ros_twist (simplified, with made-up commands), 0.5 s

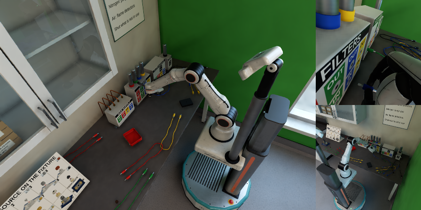R 735 -136 875, 33 -1 -95, 0 -100 1, 0, tips 24 54 153, 26 81 155, 9 64 89, -14 61 79, -31 60 72. Base. Camera -9 834 2049, 39 -55 -73, -86 -51 -7

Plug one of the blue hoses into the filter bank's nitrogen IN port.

twist: {linear: {x: 0.017, y: -0.001, z: -0.005}, angular: {x: 0.00, y: 0.00, z: 0.00}}
gripper: {position: 0.000}
thumb: {thumb_x: 0.001, thumb_y: -0.013, thumb_z: 0.010}
index: {index_x: -0.002, index_y: 0.011, index_z: 0.010}
middle: {middle_x: 0.000, middle_y: 0.002, middle_z: -0.004}
ring: {ring_x: -0.002, ring_y: 0.001, ring_z: -0.003}
little: {little_x: -0.002, little_y: 0.003, little_z: -0.003}
cmd_vel: {linear: {x: 0.000, y: 0.000}, angular: {z: 0.000}}
